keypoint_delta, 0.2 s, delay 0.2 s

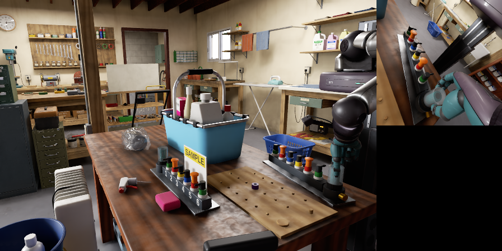R 466 332 757, 0 100 0, 55 0 84, 35, tips 14 22 124, 24 72 125, 6 71 125, -10 43 56, -22 42 51. Base. Camera 435, -1 22 97, 100 3 0

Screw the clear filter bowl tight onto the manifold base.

R498500501503500504497499497t500499500i500501500m500501500r500500500l500500500 B500500500
